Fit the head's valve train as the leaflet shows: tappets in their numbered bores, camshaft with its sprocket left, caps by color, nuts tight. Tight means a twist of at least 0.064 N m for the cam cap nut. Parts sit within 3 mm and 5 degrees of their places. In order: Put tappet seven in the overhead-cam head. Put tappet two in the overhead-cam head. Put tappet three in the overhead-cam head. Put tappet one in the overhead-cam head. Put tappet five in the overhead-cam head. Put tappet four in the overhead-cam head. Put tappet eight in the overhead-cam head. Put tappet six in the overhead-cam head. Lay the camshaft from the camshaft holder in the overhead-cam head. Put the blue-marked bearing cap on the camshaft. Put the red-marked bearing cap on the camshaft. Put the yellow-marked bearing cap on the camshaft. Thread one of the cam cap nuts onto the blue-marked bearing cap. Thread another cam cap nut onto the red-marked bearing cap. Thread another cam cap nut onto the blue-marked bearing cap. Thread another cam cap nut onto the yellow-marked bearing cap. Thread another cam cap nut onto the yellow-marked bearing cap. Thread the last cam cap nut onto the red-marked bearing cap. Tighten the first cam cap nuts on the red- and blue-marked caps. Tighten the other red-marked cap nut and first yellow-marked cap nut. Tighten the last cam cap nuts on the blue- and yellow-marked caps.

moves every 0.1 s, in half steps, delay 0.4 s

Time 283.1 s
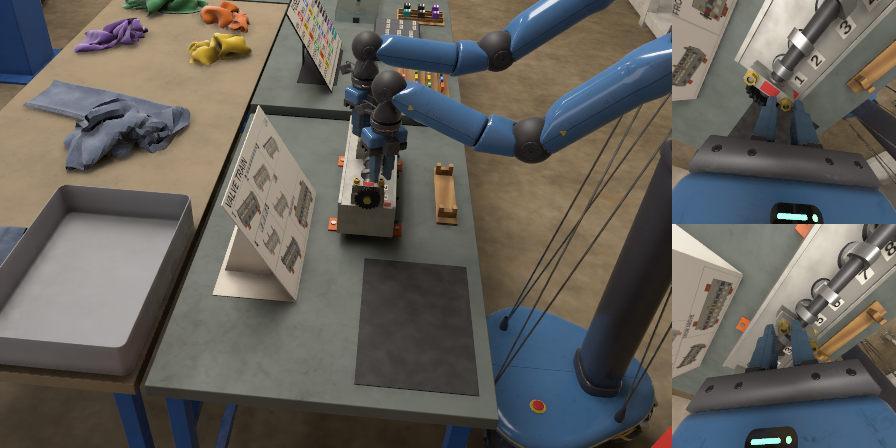C539 R522724609500600499574500568023e602668617 L532724557500600500592500540023e607680534

hold
hold
R500500500500500500485 L500500500500500500485
hold
L500498500
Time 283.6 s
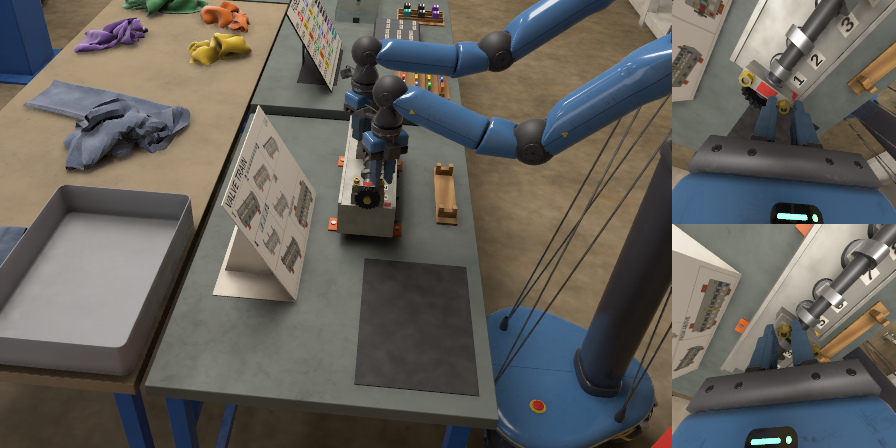C539 R522727609500600499574500568023e602668616 L532726557500600500592500540023e608681533

hold
hold
R502498499
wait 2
R502498499500550500500 L500500500500550500500
R502498499500600500500 L500500500500600500500
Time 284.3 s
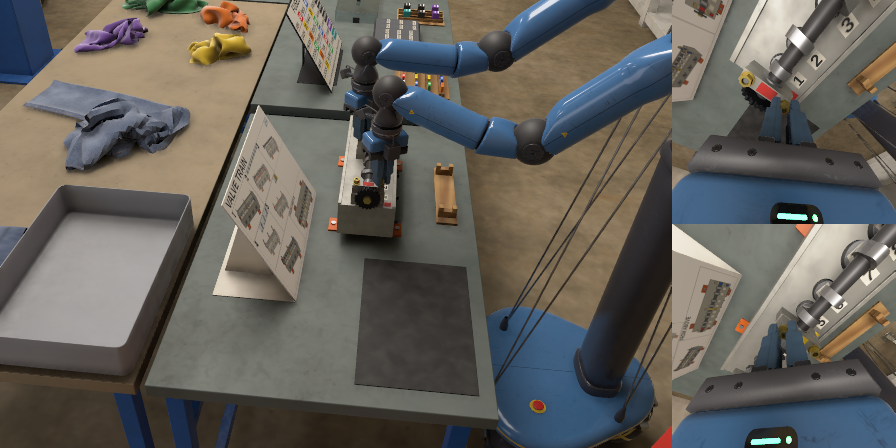C539 R522727609500600500574500568012e602668617 L532726558500600500592500540012e608680533

R502498499500616500500 L500500500500616500500
R502498499502616499500 L500500500500616500500
R502498499502618499500 L500500500500618500500
R499498498500618500500 L500500500500618500500
R499498498500618500500 L500500500500618500500
R499498498500618500500 L500500500500618500500
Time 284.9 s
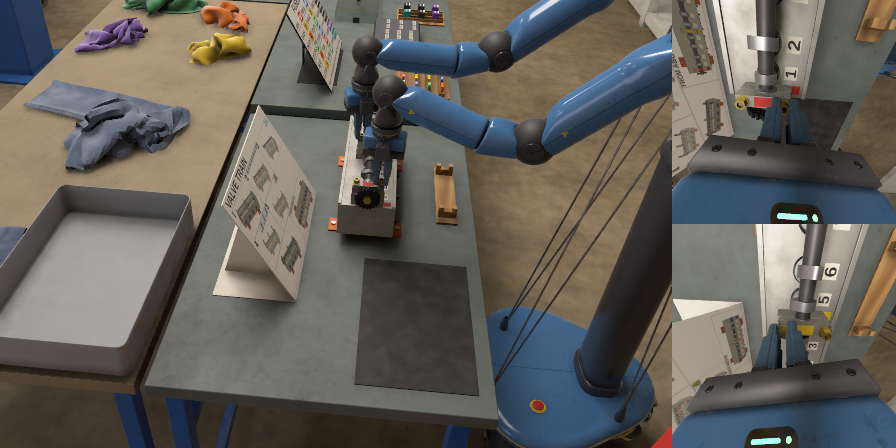C539 R522727609500600500600500504012e602668617 L532726558500600500596500471012e608680533

R499498498500618500500 L500500500500618500500
R499498498500618500500 L502500499500618500500
R500498500500618500500 L502500499500618500500
R498498501501618502500 L502500499500618500500
R498498501501618502500 L502500499500618500500
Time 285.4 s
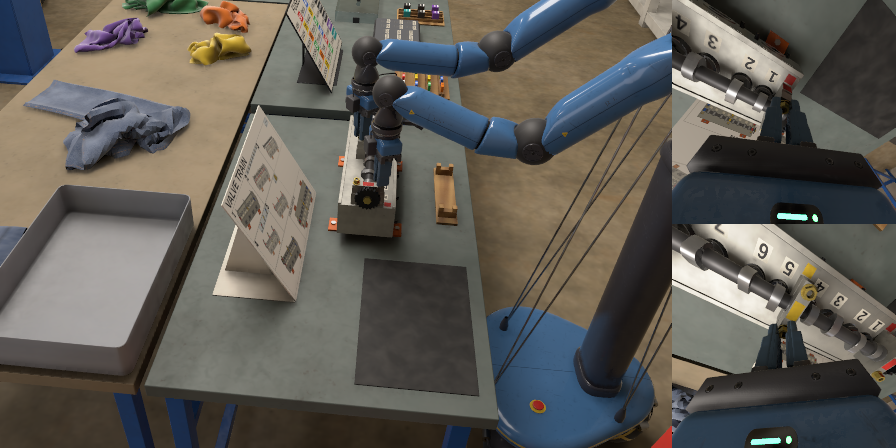C539 R522727609500600500557500418012e602668616 L532727558500600500527500404012e608680533

R498498501501620502500 L502500499499620498500
R498498501500618500500 L502500499499618498500
R498498501500618500500 L502500499500618500500
R498498501501618502500 L502500499500618500500
R498498501501618502500 L502500499500618500500
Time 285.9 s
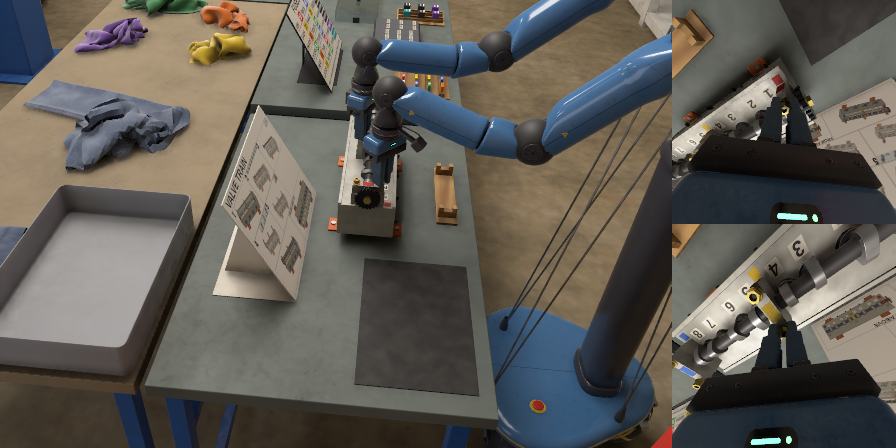C539 R522727609500600500451500413012e602668616 L532727558500600501425500434012e608681533

R501498502501618502500 L502500499500618500500
R501500502500618500500 L500500500500618500500
R501500502500618500500 L500500500500618500500
R501500502502616499500 L500500500500616500500
R501500502502596499500 L500500500500604500500
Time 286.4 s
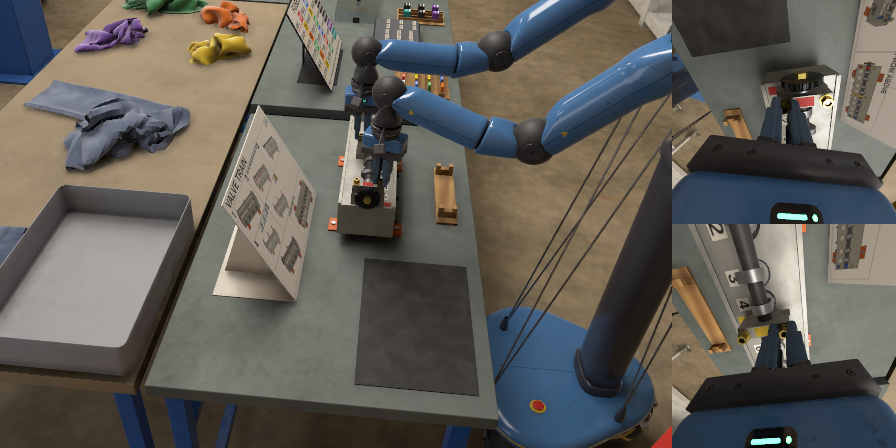C539 R522727608500600500402500518012e602668616 L532727558500600500413500550012e607680533

R501500502500572500515 L500500500501584502514
R501500502500540500507 L500500500501550502507
hold
hold
hold
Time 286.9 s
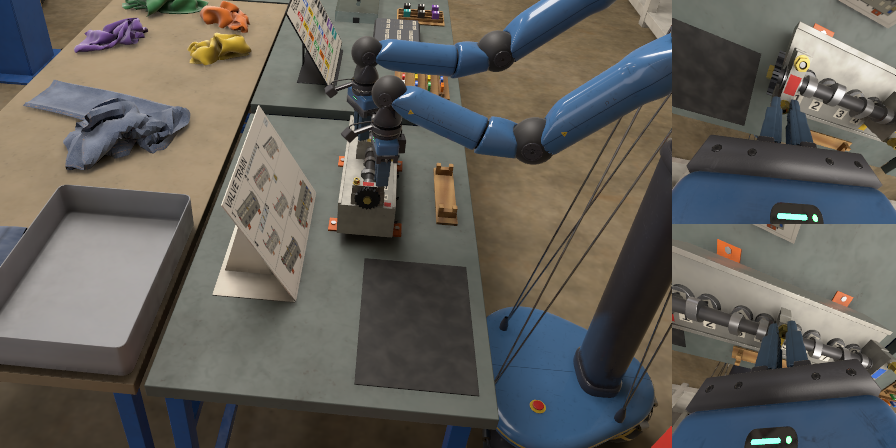C539 R522727609500600500462500593012e602668616 L532727558500600500499500600012e607680534

R502498499500500500500
L502498499
hold
hold
hold
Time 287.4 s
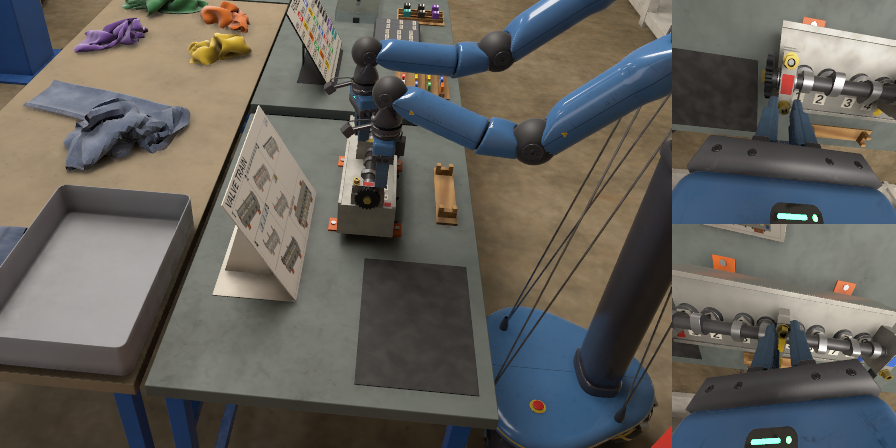C539 R522727609500600500473500596019e602668617 L532727558500600500513500599019e608680533

hold
R500500500500450500500 L500500500500450500500
R500500500500400500500 L500500500500400500500
R500498500500384500500 L500498500500384500500
R500498500500382500500 L500498500500382500500
R500500500500382500500 L501498502500382500500
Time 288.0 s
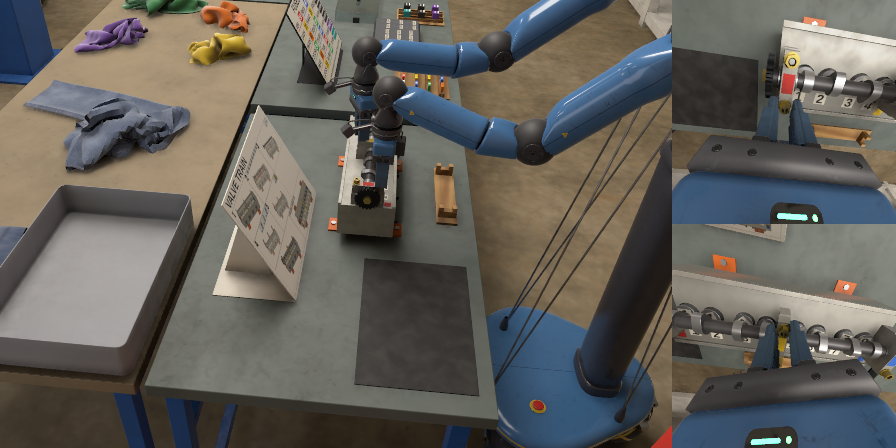C539 R522727609500600500473500596019e602668616 L532727557500600500513500599019e608681533

R502500499500382500500 L501500502500382500500
R502498499500382500500 L500500500500382500500
R501500502500382500500 L502500499500382500500
R501500502500382500500 L502498499500382500500
R500500500500382500500 L500500500500382500500
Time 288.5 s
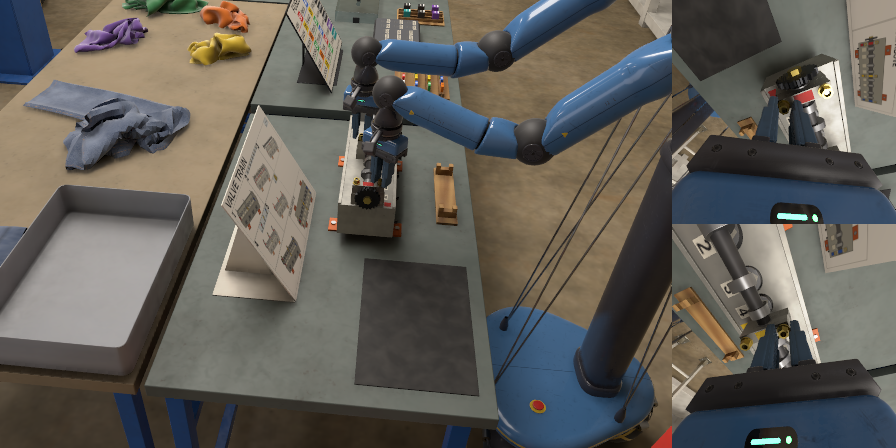C539 R522727609500600500401500515019e601668616 L532727558500600500415500552019e608681533

R500498500500382500500 L500500500500382500500
R500498500500382500500 L500498500502382499500
R502500499500382500500 L500498500502382499500
R502500499500382500500 L500500500500382500500
R500498500500382500500 L503500500500382500500
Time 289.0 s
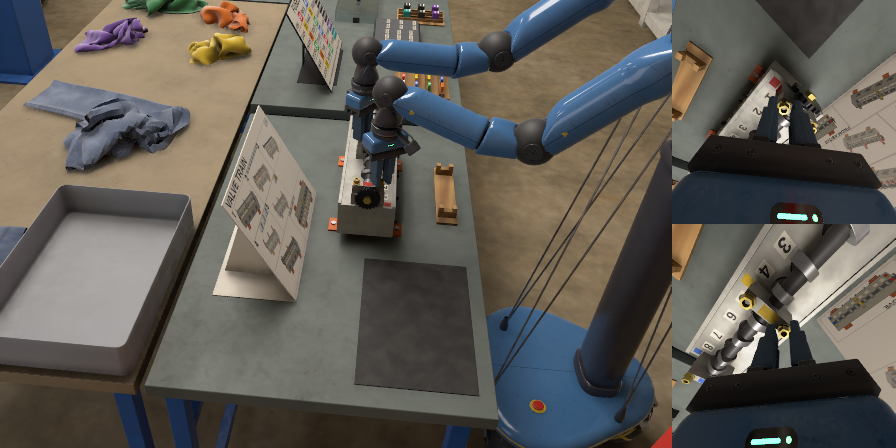C539 R522727609500600500444500417019e602668616 L532727558500600500416500446019e608681533

R500498500500382500500 L503500500500382500500
R500498500500382500500 L500498500500382500500
R500500500500382500500 L500498500500382500500
R500500500500382500500 L500500500500382500500
R503500500500382500500 L500500500500382500500
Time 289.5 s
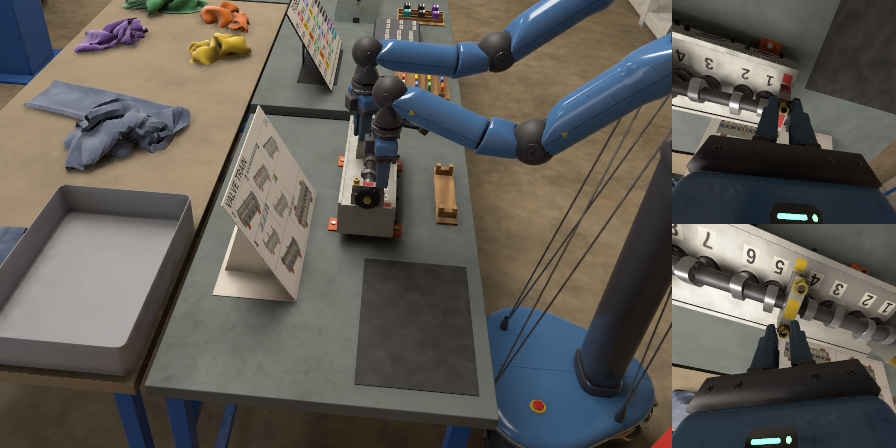C539 R522727609500600500550500413019e602668616 L532727558500600500512500401019e608680533

R503498500500382500500 L500498500500382500500
R500500500500384500500 L502498499500384500500
R500500500500398500500 L502500499500398500500
R500500500500418500488 L500500500500418500488
R500498500501454502500 L500500500500454500500
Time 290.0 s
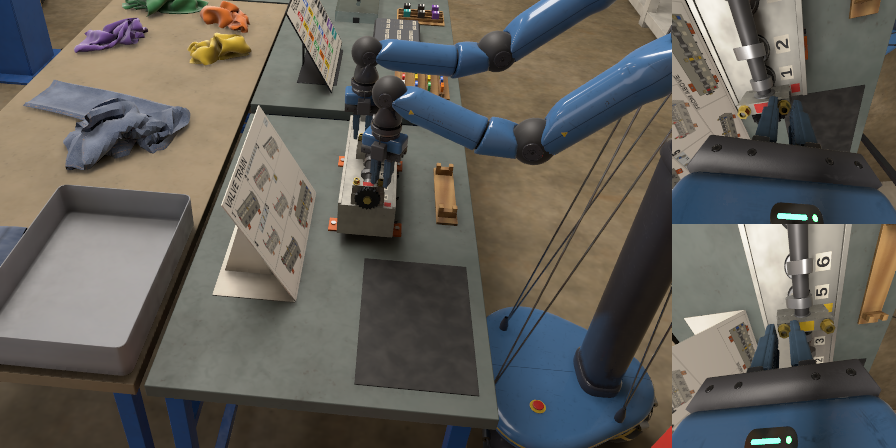C539 R522727609500600500600500496019e602668616 L532727558500600500590500457019e607680533

R500498500501484502500 L500500500500484500500
hold
hold
hold
hold
